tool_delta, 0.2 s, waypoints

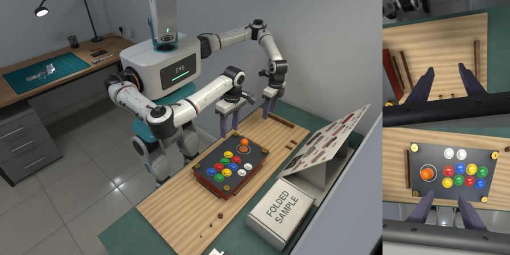R 134 672 718, 1 100 0, -75 1 -66, 60. L 369 760 937, 0 100 0, 70 0 71, 60. Base. Camera 1681, -3 67 74, 100 4 0

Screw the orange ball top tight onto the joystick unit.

R492517495499499500500 L500500500500500500500 B500500500
